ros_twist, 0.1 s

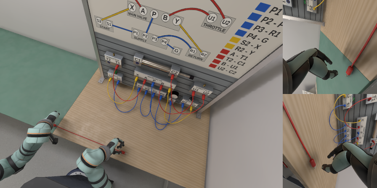R 430 -195 59, 2 -58 -82, 100 2 1, 13, tips 13 21 104, 13 58 105, 6 36 62. L 441 227 54, 0 57 -82, -100 -1 -1, 13, tips 13 -21 104, 13 -58 105, 5 -36 62. Base. Camera 350 -247 809, 50 8 -86, 33 -94 11

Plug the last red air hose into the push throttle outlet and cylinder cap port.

right_twist: {linear: {x: 0.005, y: -0.006, z: -0.004}, angular: {x: 0.00, y: 0.00, z: 0.00}}
right_gripper: {position: 0.014}
right_thumb: {thumb_x: 0.000, thumb_y: 0.000, thumb_z: 0.000}
right_index: {index_x: 0.000, index_y: 0.000, index_z: 0.000}
right_middle: {middle_x: 0.000, middle_y: 0.000, middle_z: 0.000}
left_twist: {linear: {x: 0.004, y: -0.006, z: -0.001}, angular: {x: 0.00, y: 0.00, z: 0.00}}
left_gripper: {position: 0.013}
left_thumb: {thumb_x: 0.000, thumb_y: 0.000, thumb_z: 0.000}
left_index: {index_x: 0.000, index_y: 0.000, index_z: 0.000}
left_middle: {middle_x: 0.000, middle_y: 0.000, middle_z: 0.000}
cmd_vel: {linear: {x: 0.002, y: -0.004}, angular: {z: 0.00}}
